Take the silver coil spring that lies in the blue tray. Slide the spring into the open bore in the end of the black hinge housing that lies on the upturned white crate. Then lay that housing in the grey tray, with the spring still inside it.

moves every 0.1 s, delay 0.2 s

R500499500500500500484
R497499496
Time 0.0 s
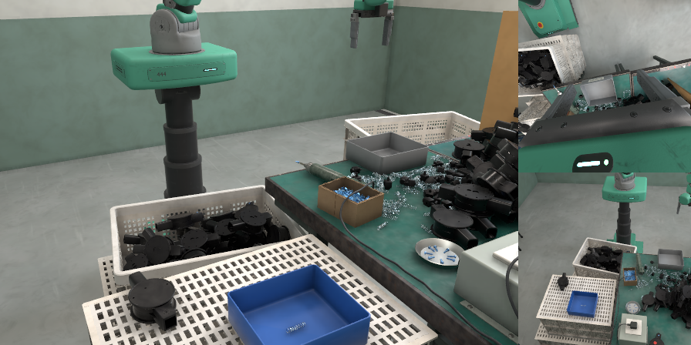C524 R583546593500600500589500546110e533450608

R493500490499501500500
R485500479497503500500
R478501466495504501500
R469501454494505501500
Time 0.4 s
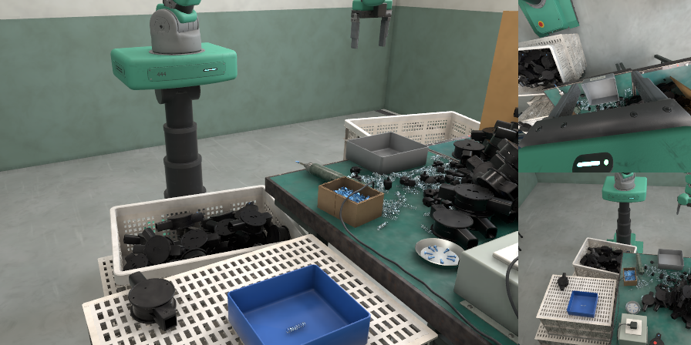C524 R581546590499600499589501545094e532450607

R463503446494506502500
R460502442493507501500
R460502440492507501500
R458503441492506502500
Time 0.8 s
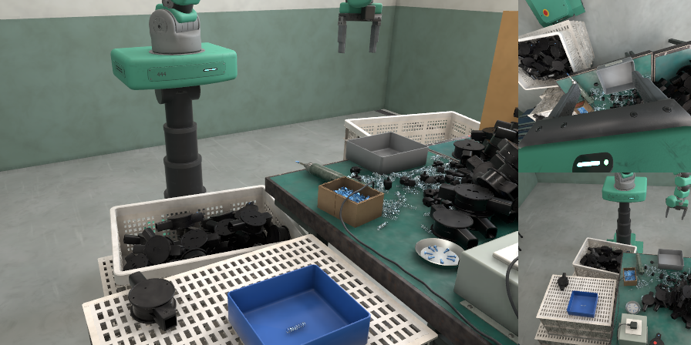C524 R568548569498600491592505538094e525448599

R460502441492506501500
R460502441492507501500
R459502441492507501500
R459502440491506501500
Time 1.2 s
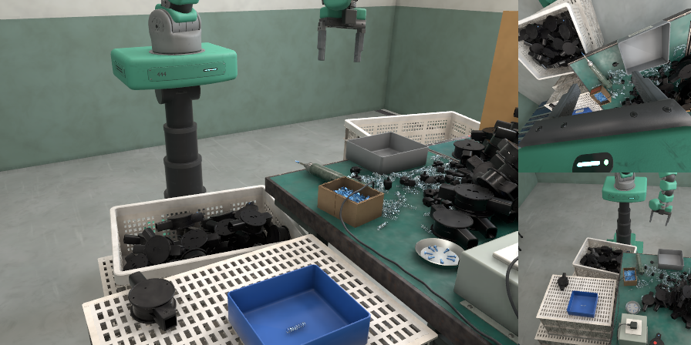C524 R551549544495598481595510528094e517447588

R459502440491506500500
R459501440491507500500
R460501439491507500500
R460501440491506500500
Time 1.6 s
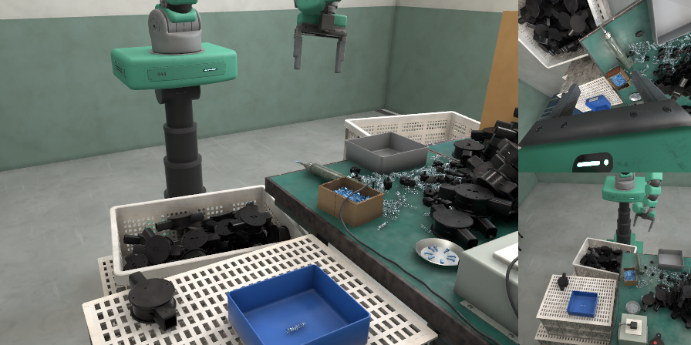C524 R533551520493596471598513518094e509449576

R458502440491506500500
R459502440491506499500
R460502441491506499500
R459502441491506499500
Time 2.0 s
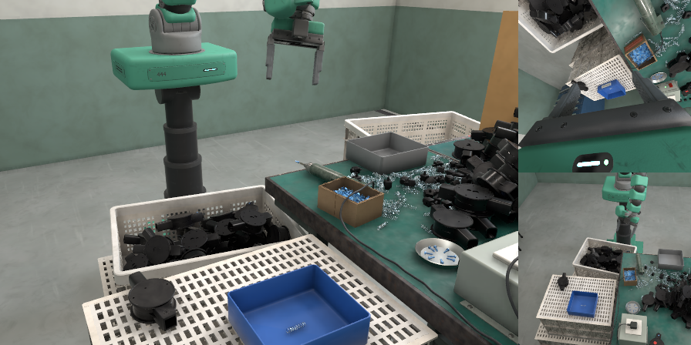C524 R516552494490592461599514507094e500453562

R459502442491506499500
R460501441491506499500
R460501440490506498500
R459502440490506498500
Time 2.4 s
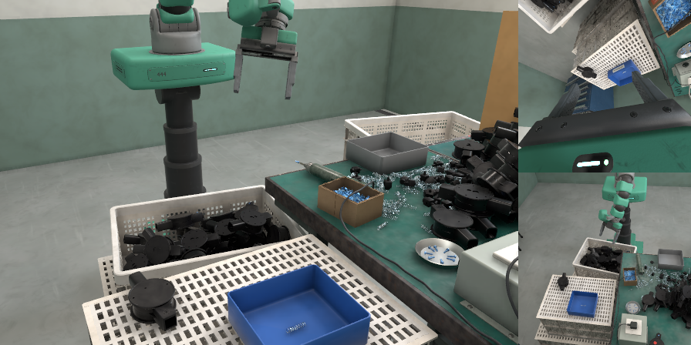C524 R499554469487587453599513497094e490459547

R459500440490505498500
R459502440491505498500
R459501440490505498500
R459502442490505498500
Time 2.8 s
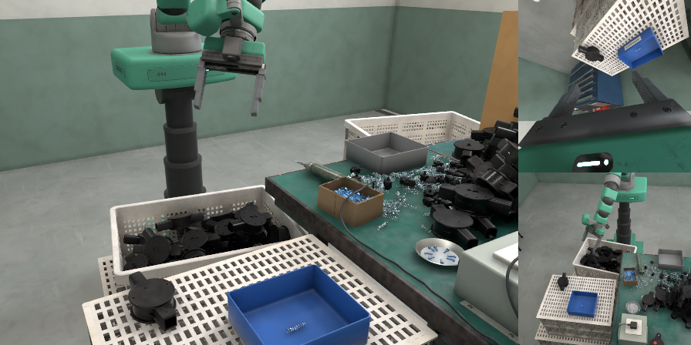C524 R482555444485581444599510487094e478468532

R460500441490505497500
R461501445491505497500
R466500451491504498500
R474500463493503499500
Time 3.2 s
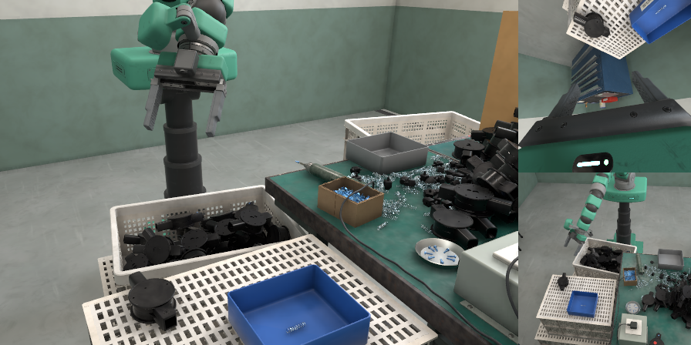C524 R465557419483575436598504479094e464481517

R482499475495502499500
R490497486
hold
hold
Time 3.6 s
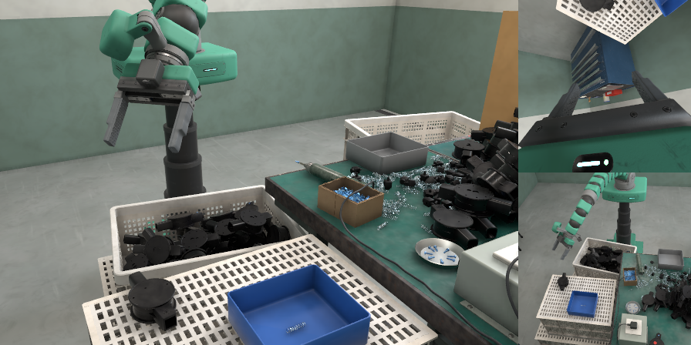C524 R456557405482570431597501475094e455494508

hold
hold
hold
R500498501
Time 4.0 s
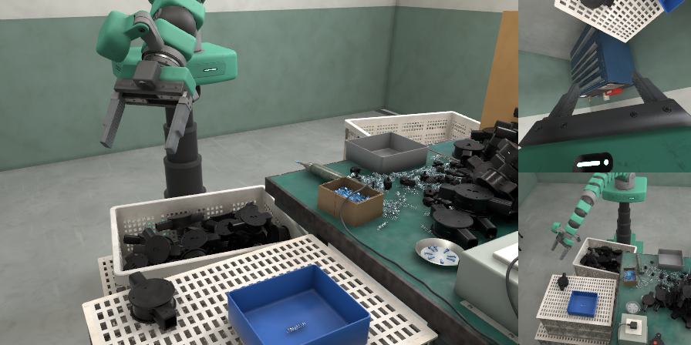C524 R455557405482570431597500475094e455495507

R500497501
hold
R500497501
R500498501
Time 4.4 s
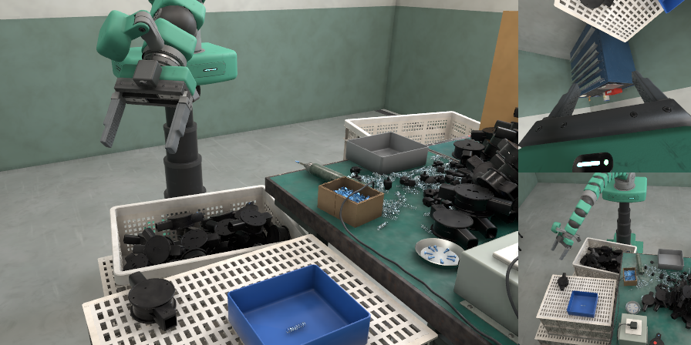C524 R455557405482570431597500475094e455495507

hold
hold
R500502501e503501500
R500507501e503506500
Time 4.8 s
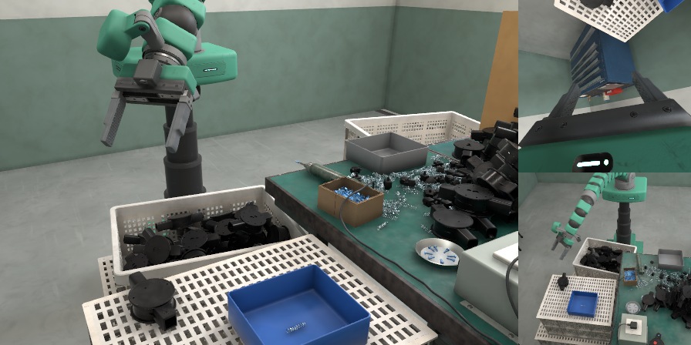C524 R455557405482570431597500475094e455494507

R500513501e501514500
R498518501e500519500
R499522501e500523500
R500524501e500524500
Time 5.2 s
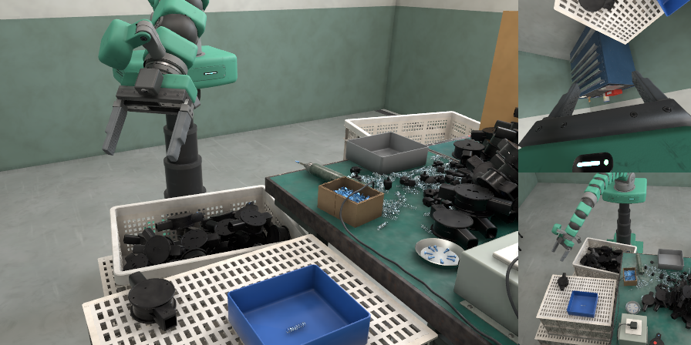C524 R455561405482570431597500475094e456497507

R499521501e500522500
R499520501e500521500
R500519501e500521500
R499519500e500521500
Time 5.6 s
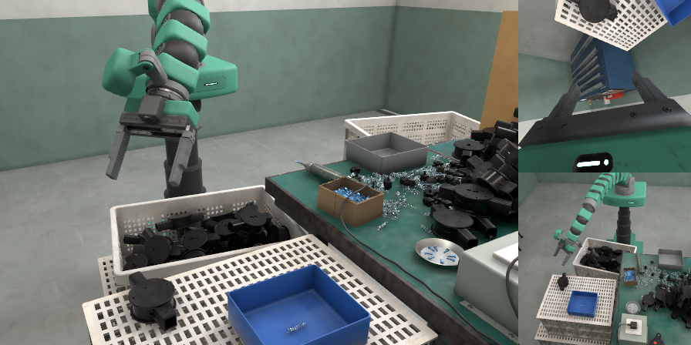C524 R456571405482570431597500475094e456507507

R500517500e500520500
R500515501e500518501
R499518501e500520501
R499520501e500522500
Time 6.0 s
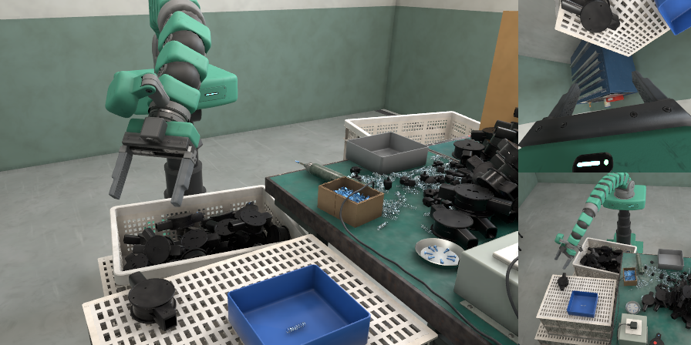C524 R456580405482570431597500475094e456515507

R500522500e500524501
R500520501e500522500
R499519501e500521500
R499519501e500521500
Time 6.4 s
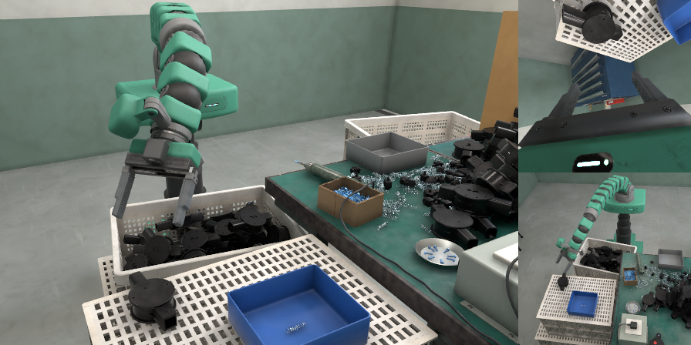C524 R456589405482570431597500475094e456524507

R500520500e500522500
R500518500e500520500
R499516501e500518500
R500517501e500519501
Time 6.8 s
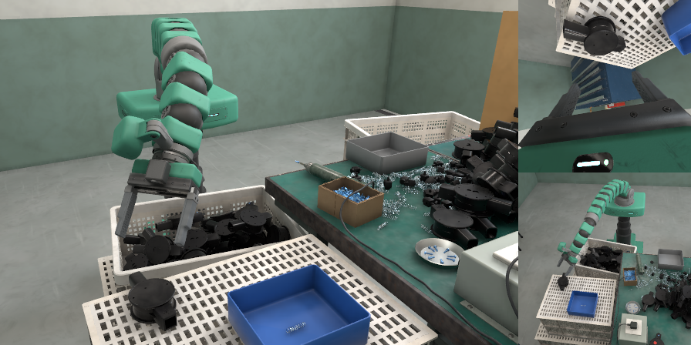C524 R456598405482570431597500475094e456533507

R500516501e500519501
R500513500e500517501
R500506501e500511501
hold
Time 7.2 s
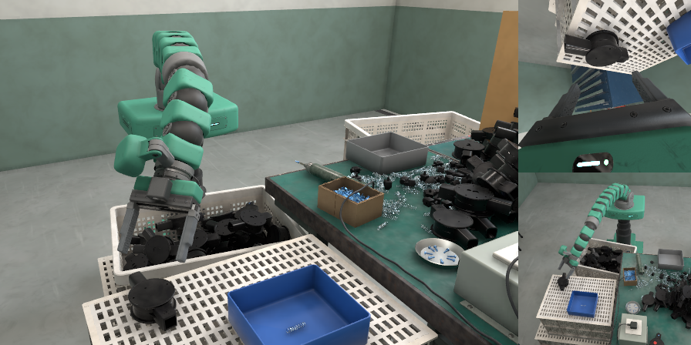C524 R455606405482570431597500475094e456541507

hold
R499499500
hold
hold
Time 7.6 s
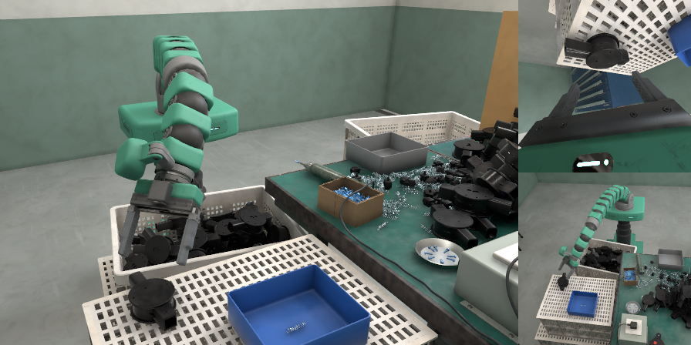C524 R456606405482570431597500475094e456544508

R500502498499500500500
R500506495
R499512490498500500500
R498515487497500500500
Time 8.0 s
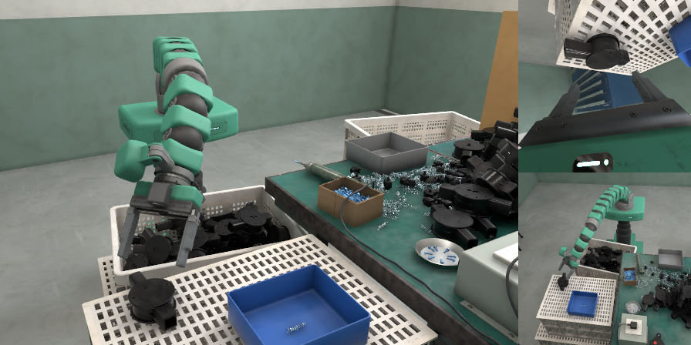C524 R455608404482569430597500475094e455545507

R498518487
R499520490498500500500
R500514494
R500511498
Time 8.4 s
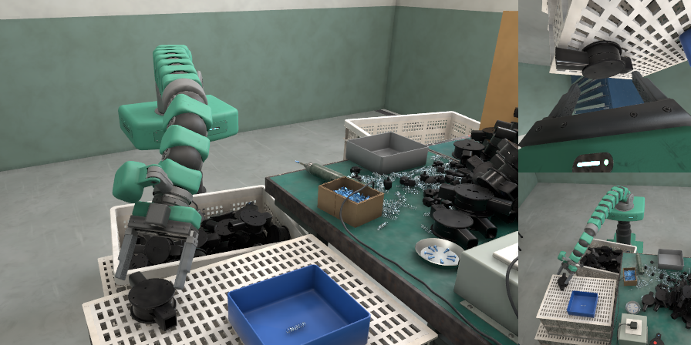C524 R455615399482568429597500475094e455556504

R500506499
R500503500
hold
hold
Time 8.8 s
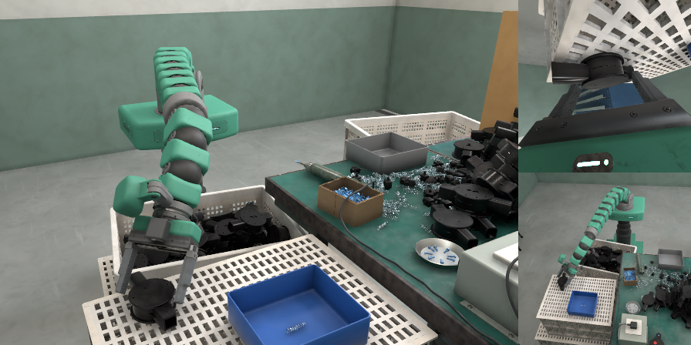C524 R455621398482567428597499475094e455564503

hold
R500498500499500500460
R500498500499500500460
R500498501500500500460
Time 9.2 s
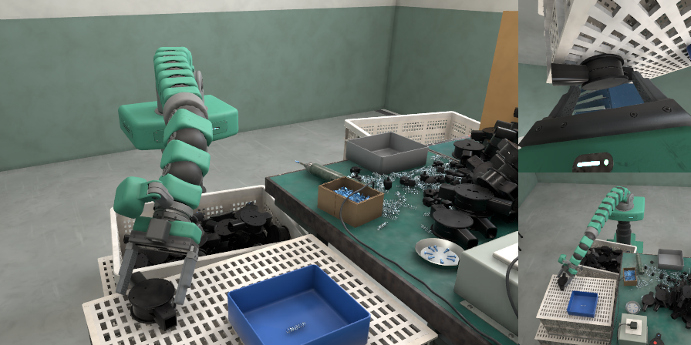C524 R455621398482567428597499475094e455564503

R500498501500500500490
R500498500500500500490
R500498500500500500490
hold
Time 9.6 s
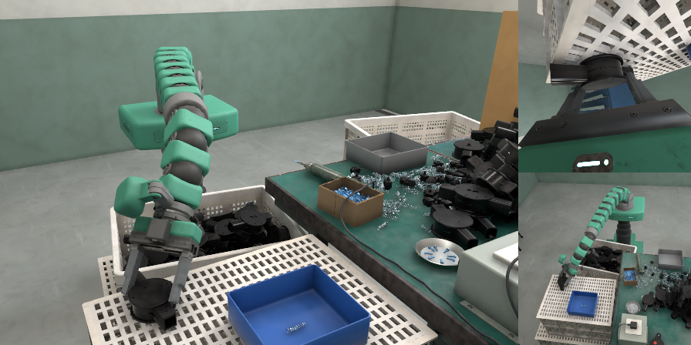C524 R455621398482566428597499475074e455563503

R499498501
hold
hold
hold
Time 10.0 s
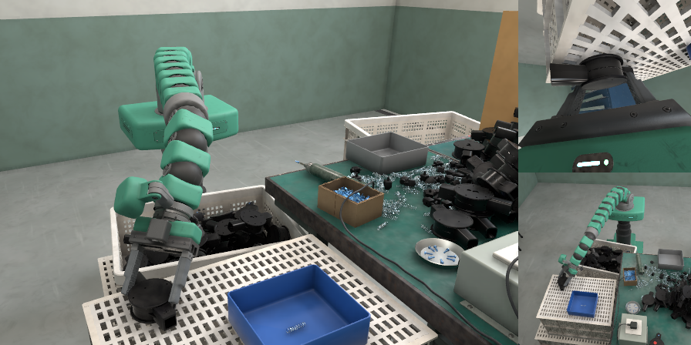C524 R455621398482567428597499475074e455564503

R501498501500498500500
R502497502500495500500
R504497504500491500500
R505498507501488500500
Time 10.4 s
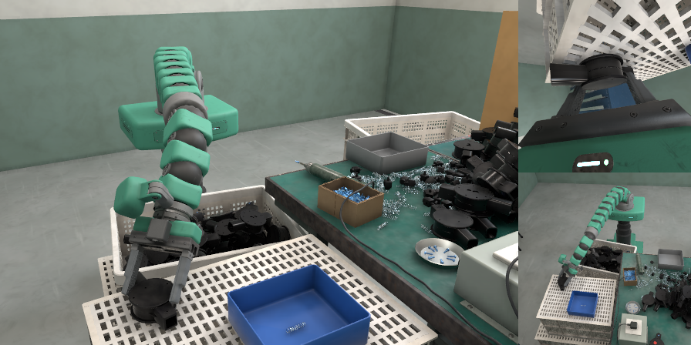C524 R455620398483566427597499477074e455563503

R507497508500484500500
R508497509500482500500
R507498509500481500500
R508500509500481499500
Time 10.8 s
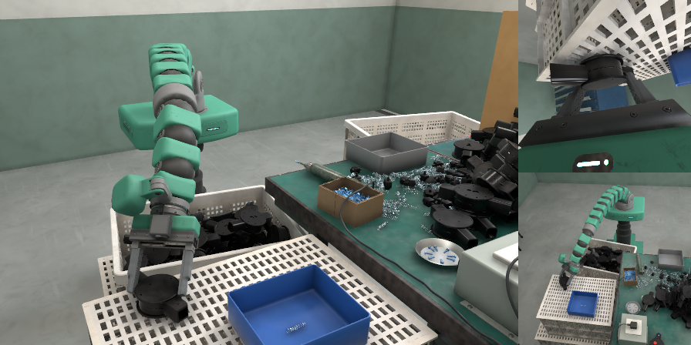C524 R458620400496566425600500496074e450556505

R507498509500481499500
R509498509500480499500
R509500510501480499500
R509498510500480499500
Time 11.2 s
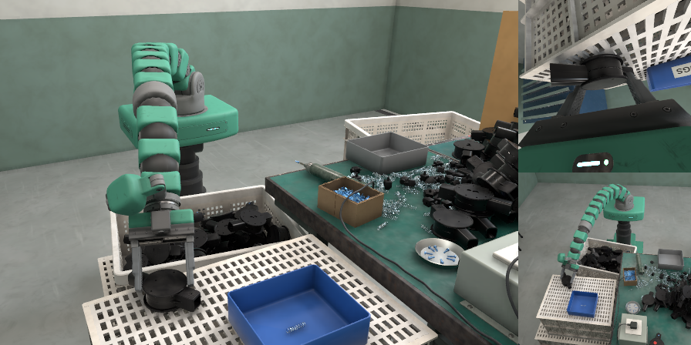C524 R461620404515567427598501522074e439555507

R508496510500480499500e473533502
R507497509500481498500
R507499509500481499500e486527496
R507499509499481499500e490523494
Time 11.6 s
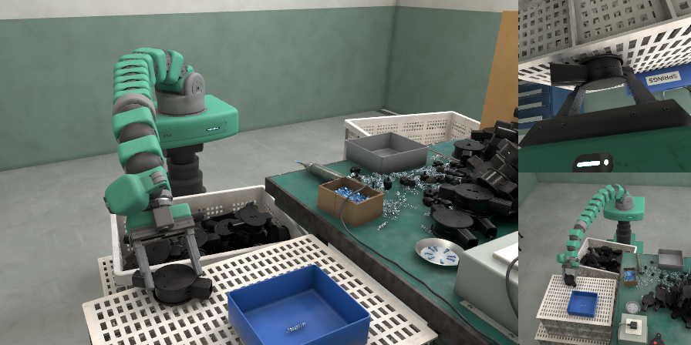C524 R465620408535567435588501548074e426567508

R509498510499481499500e495521491
R507500509500481500500e497519490
R508502510500483500500e499511489
R506500508500486500500
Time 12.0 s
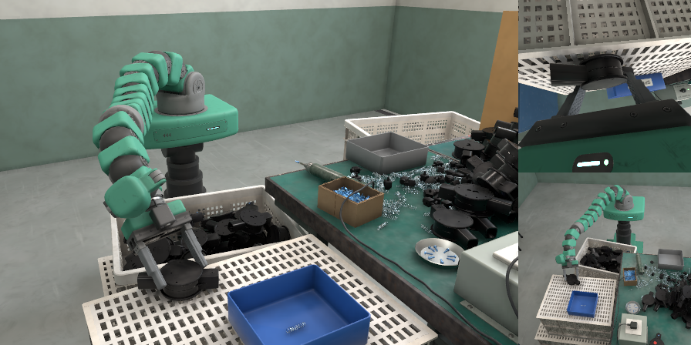C524 R468620411552567447572500570074e422577506

R505499506500490500500
R503499504500493500516
R501497502
R501496501e500486498
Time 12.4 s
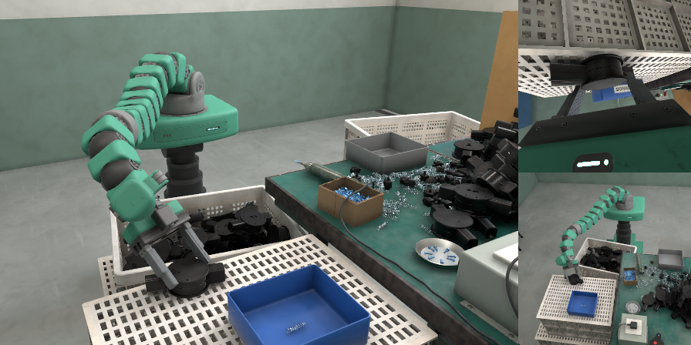C524 R470620414561566457558500582074e421579503

hold
hold
hold
R499498501
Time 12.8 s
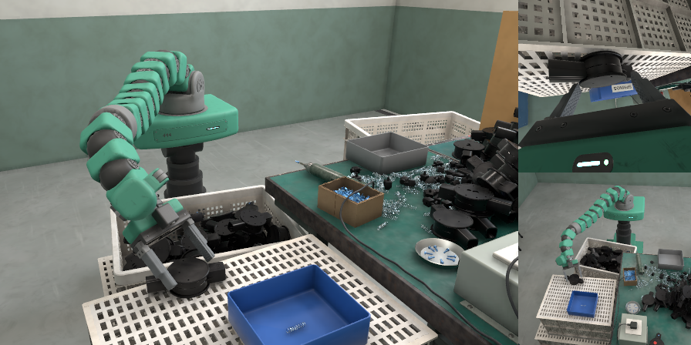C524 R471620414562566458556500583090e421575502

hold
hold
hold
R501493501e501490499
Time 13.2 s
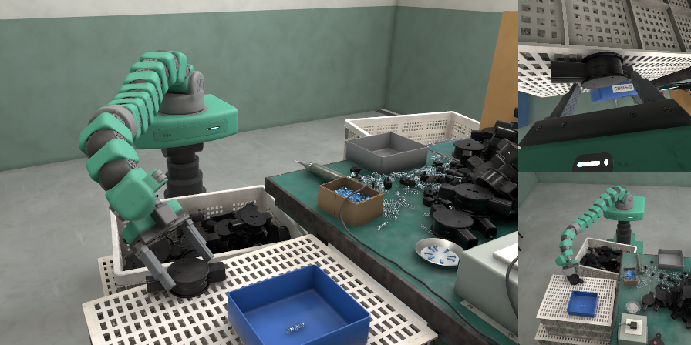C524 R470620414561566458556500583090e421575502

R501488501501500500504e502478498
R500483501502503501500
R499483500503507502500
R499483501505512502500
R501489503507515503500
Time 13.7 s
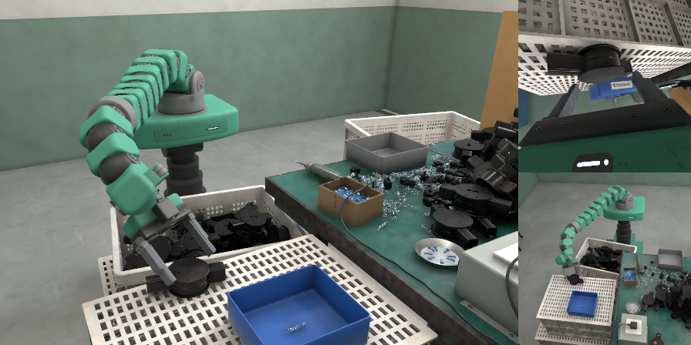C524 R471617414561567458557499582094e422567502

R500491503508519504500
R500494503508520504500
R501496503508521504500
R500496503507522504500
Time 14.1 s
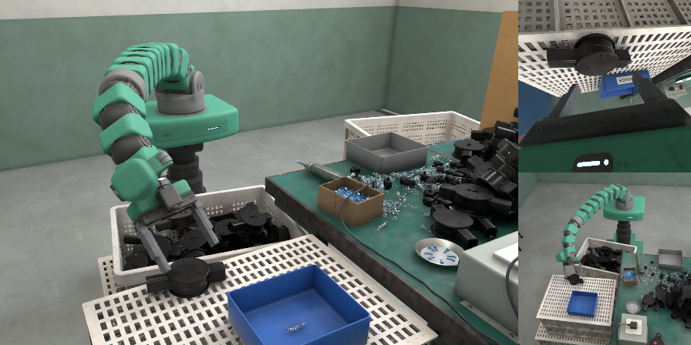C524 R471612415549573453573495568094e429549504

R500496504506523504500
R499497504505522504500
R500494503504522504500
R499495503503523504500
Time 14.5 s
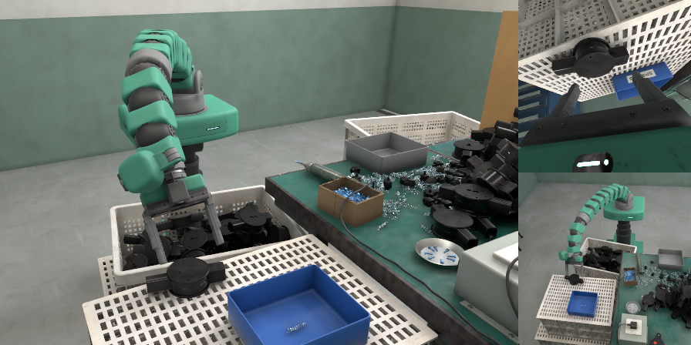C524 R471611416530580449591492541094e442539507

R499496503502523504500
R500497503501524503500
R499497503500523503500
R499496504500523503500
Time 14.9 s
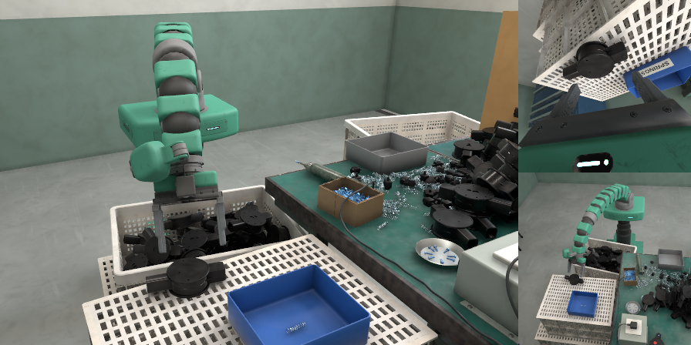C524 R471609418510584446599495510094e454535510

R498496504500521503500
R499496503499518503500
R499497502499513502500
R500498502499508502500
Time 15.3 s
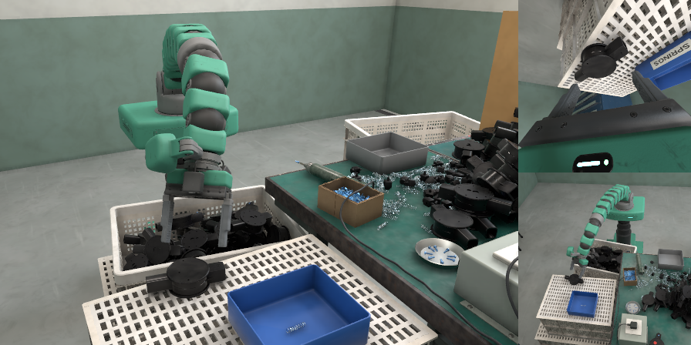C524 R471608419490584446598498478094e465535511

R499498501499504501500
hold
hold
hold
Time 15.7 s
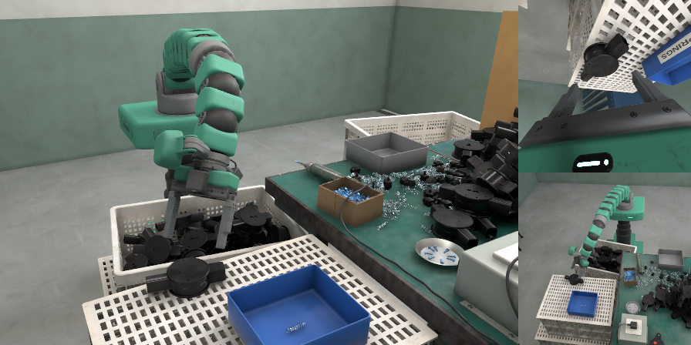C524 R471608420481583447594500465094e469537512

hold
R499498500
hold
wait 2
R498498498499502500500
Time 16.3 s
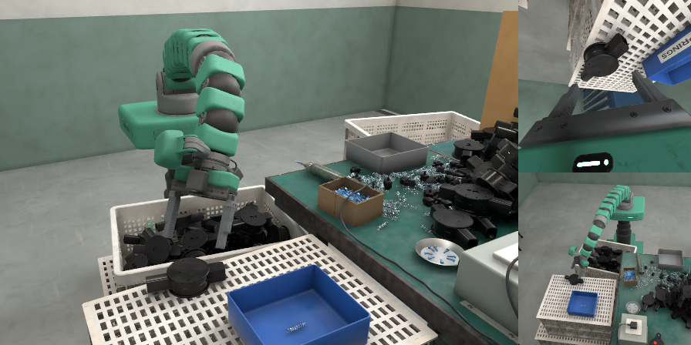C524 R471608420481583447594500465094e469538511

R497499496498504501500
R495502492496507502500
R493505490495510503500
R492512490495510503500
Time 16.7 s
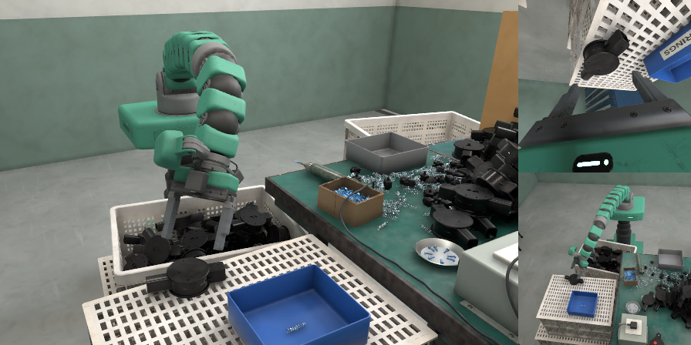C524 R470607418478581446592500461094e470539511

R495515491495508502500
R496519495497505501500
R497521497
R498516500
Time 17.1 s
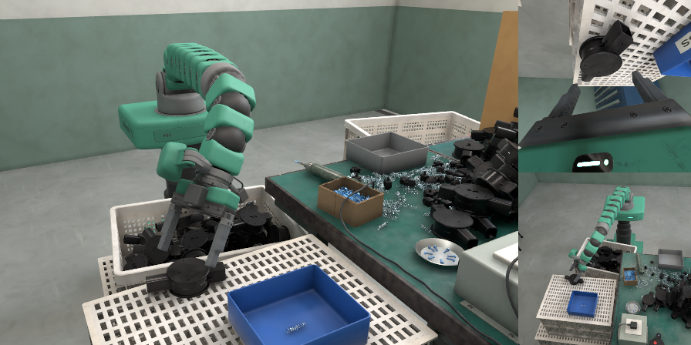C524 R468614414468577445587500450094e474551509

R500514501
R500508501
R500504500
hold
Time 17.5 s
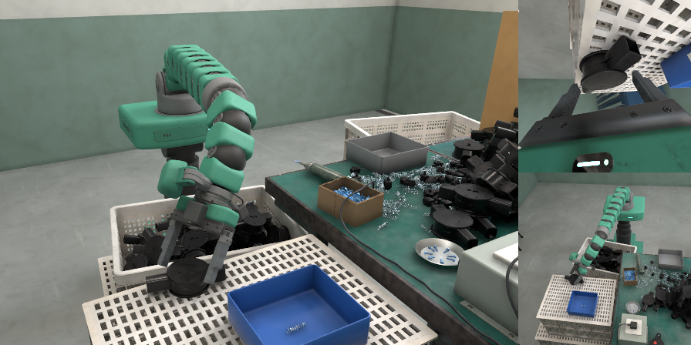C524 R467621414468577444586499449094e475558508

R501499501500500500460
R500498501500500500460
R500498501500500500460
R499498500500500500460
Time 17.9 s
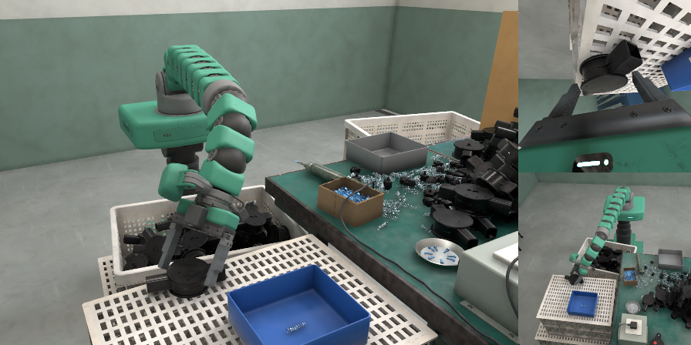C524 R467622414468577445586500449093e475559508

R500498500500500500490
R500499501500500500490
R500498501500500500490
hold
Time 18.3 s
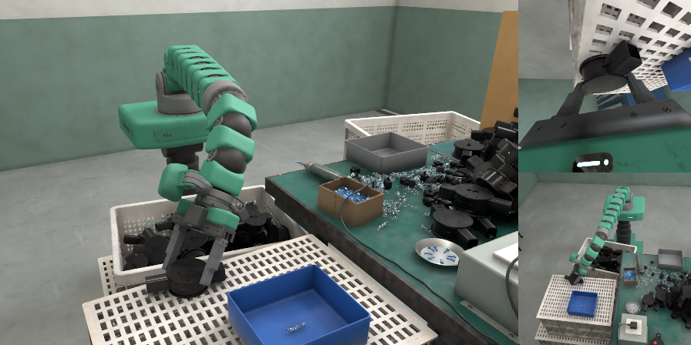C524 R467622413468577445586500449075e475559508

hold
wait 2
R500498501499498500500
R500497500499496500500
R500497500500491500500
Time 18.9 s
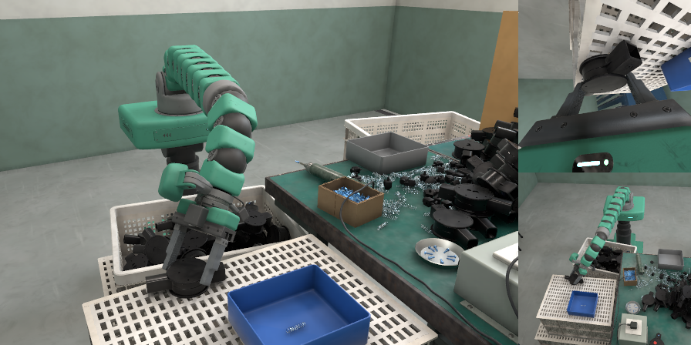C524 R467622413468577445586500449075e475559508

R501497500500487500500
R501496501500484500500
R501497501500482500500
R501497500500481499500
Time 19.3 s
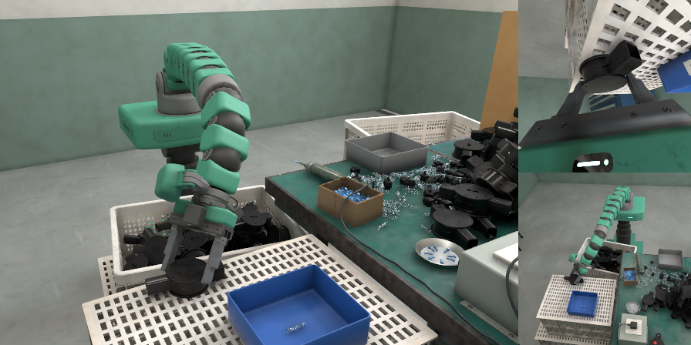C524 R467621413474576441592500460075e472553509

R501496500500481499500
R501498500500481500500
R501498501500481500500
R501496500500480499500
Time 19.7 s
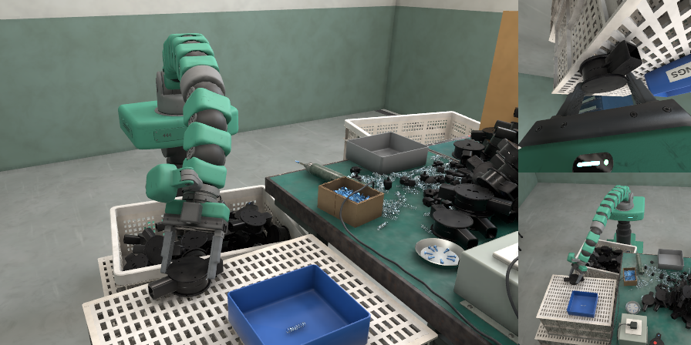C524 R468621413490576436599500485075e463545509

R500497500500480499500
R502497500500481499500
R501497501500481499500
R501497501500480499500
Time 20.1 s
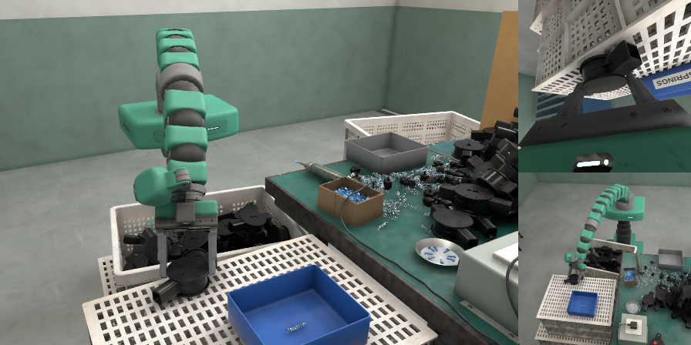C524 R469621413508577436599501513075e453543509

R502497500499480499500
R503497500499480499500e466521495
R502497501500480499500
R502498501500479499500
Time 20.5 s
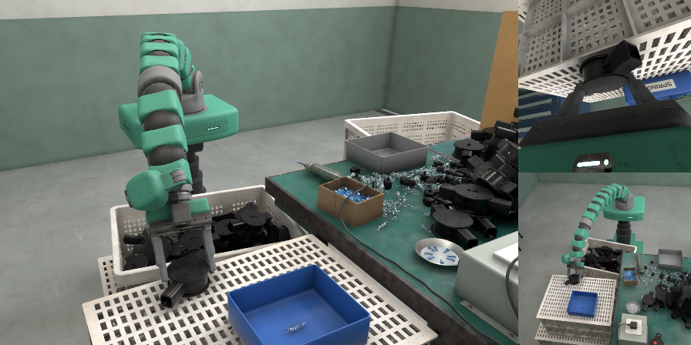C524 R469621414524577441592501539075e442546507

R502497501500480498500
R500499501500482498500
R500499501499485499500
R499500501499490500500e495522495
